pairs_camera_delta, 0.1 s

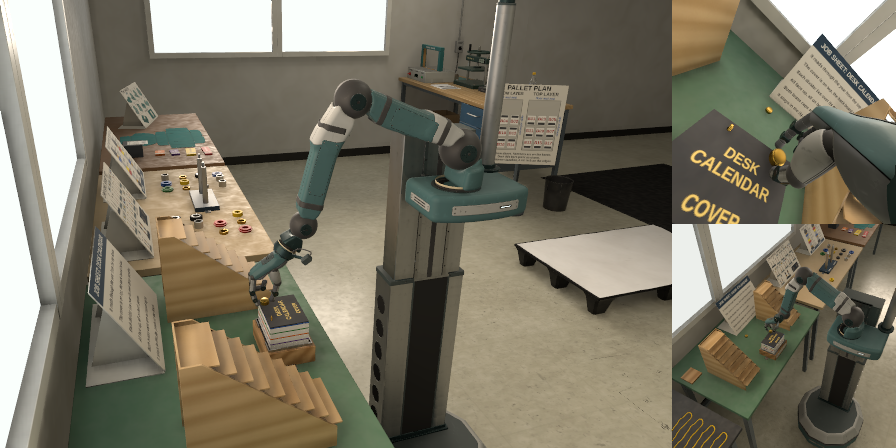R -197 208 1544, -2 92 38, -97 8 -23, 15, tips 10 26 124, 22 66 126, 7 45 70. Base. Camera 1750, 2 -92 -38

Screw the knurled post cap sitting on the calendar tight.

position x=+0 y=+0 z=+0 rotation rx=+0.1 ry=+0.0 rz=+0.1 grip=-11 thumb thumb_x=-10 thumb_y=+8 thumb_z=+0 index index_x=+9 index_y=-7 index_z=+0 middle middle_x=+0 middle_y=+0 middle_z=-1
